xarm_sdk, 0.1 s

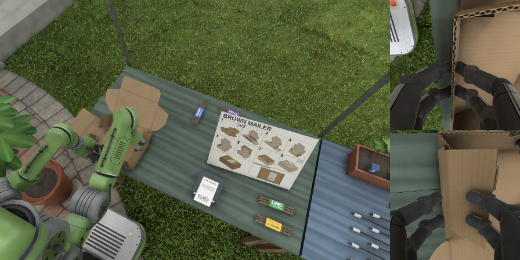R 496 -106 127, 0 13 -99, 1 99 13, 30, tips 18 -24 146, 18 22 146, -18 22 146, -18 -24 147. L 405 46 55, 19 -18 -97, 98 0 19, 0, tips 18 6 146, 18 -6 145, -18 -8 143, -18 5 145. Base. Camera 201 -523 1079, 45 17 -88, 42 -91 3
right.set_servo_cartesian([496.0, -105.9, 127.4, 172.6, 0.2, 179.5])
right.set_gripper_position(200)
right.move_thumb(18.2, -23.7, 146.5)
right.move_index(18.4, 22.0, 146.0)
right.move_middle(-18.4, 22.2, 145.8)
right.move_ring(-18.4, -23.6, 146.6)
left.set_servo_cartesian([404.6, 46.3, 54.8, 168.7, 10.0, 88.2])
left.set_gripper_position(0)
left.move_thumb(18.4, 5.9, 145.6)
left.move_index(18.4, -6.0, 145.3)
left.move_middle(-18.4, -7.7, 142.8)
left.move_ring(-18.4, 4.8, 145.3)
base.move(0.0, 0.0, 0.0)

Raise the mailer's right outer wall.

right.set_servo_cartesian([495.9, -121.2, 160.7, 175.2, 1.7, 179.6])
right.set_gripper_position(219)
right.move_thumb(18.2, -23.8, 146.4)
right.move_index(18.4, 25.0, 147.0)
right.move_middle(-18.4, 27.2, 146.8)
right.move_ring(-18.4, -23.7, 146.5)
left.set_servo_cartesian([409.1, 46.8, 53.1, 173.6, 10.0, 89.0])
left.move_thumb(19.1, -20.5, 129.3)
left.move_index(18.4, 36.0, 108.3)
left.move_middle(-18.4, 24.4, 121.8)
left.move_ring(-18.4, -30.3, 120.1)
